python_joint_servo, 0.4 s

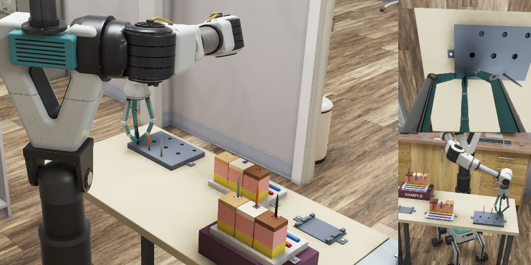R joints 82 19 -106 70 -91 71 25, 572 -18 39, 0 0 -100, -89 -46 0, 2, tips 0 -6 199, 6 3 199, -8 5 199. Torso joints 471. Base. Camera -1150 -524 902, 89 16 -42, 19 -98 3
arm.servo_j([1.437, 0.335, -1.843, 1.224, -1.594, 1.233, 0.435])
arm.gripper.move(0.002)
arm.move_thumb(0.000, -0.006, 0.199)
arm.move_index(0.006, 0.003, 0.199)
arm.move_middle(-0.008, 0.005, 0.199)
torso.move(0.471)
base.move(0.000, 0.000, 0.000)

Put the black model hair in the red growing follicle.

arm.servo_j([1.469, 0.349, -1.831, 1.258, -1.581, 1.262, 0.447])
arm.gripper.move(0.000)
arm.move_thumb(0.000, -0.003, 0.198)
arm.move_index(0.001, 0.001, 0.198)
arm.move_middle(-0.004, 0.002, 0.198)
